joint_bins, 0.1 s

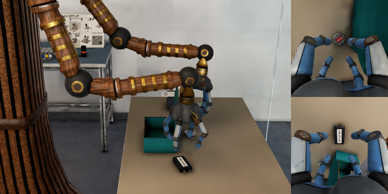R joints 17 14 -21 86 10 -99 -148, 636 -220 929, -2 8 -100, -89 45 6, 102, tips 0 -61 179, 61 0 179, 0 61 179, -61 0 179. L joints -2 30 -8 59 19 -95 55, 706 94 925, -16 -23 -96, -68 -68 28, 76, tips 0 48 179, 48 0 179, 0 -48 179, -47 0 179. Torso joints 638. Base. Camera 518 -1684 1702, -3 93 -37, 100 3 0

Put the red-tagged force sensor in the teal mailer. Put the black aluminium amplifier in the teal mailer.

127 128 128 121 128 135 128 134 128 128 128 128 128 128 128 128 128 128 128 128 124 129 124 121 122 134 132 100 128 128 128 128 128 128 128 128 128 128 128 128 128 128 128 128
